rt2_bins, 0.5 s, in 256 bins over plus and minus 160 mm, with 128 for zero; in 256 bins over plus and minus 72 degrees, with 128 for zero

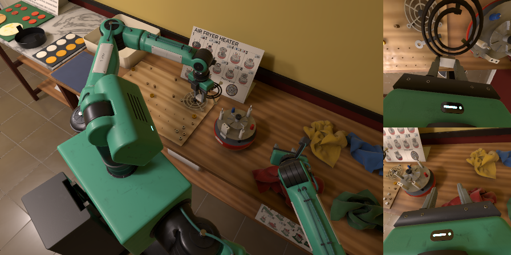R 567 -215 1101, 69 42 -59, 52 -85 0, 52. L 534 213 1063, 0 0 -100, 4 -100 0, 35. Base. Camera -10 -323 1887, 40 43 -81, 74 -67 1

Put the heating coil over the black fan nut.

0 128 127 128 128 128 128 135 135 36 145 128 128 120 196 128 128 128
